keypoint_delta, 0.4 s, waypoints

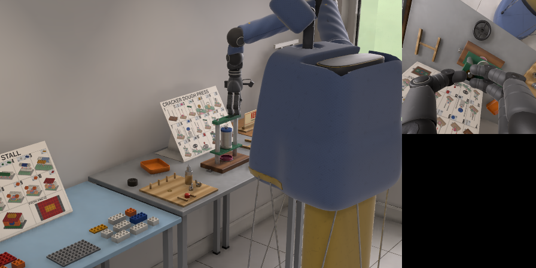R 162 845 2815, 3 100 0, -26 1 -96, 5, tips 0 -16 159, 15 11 160, -15 12 160. Base. Camera 1815, 0 32 95, 100 0 0

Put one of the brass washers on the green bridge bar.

R500500500503499508498499491t500496500i500507500m500506500 B500500500
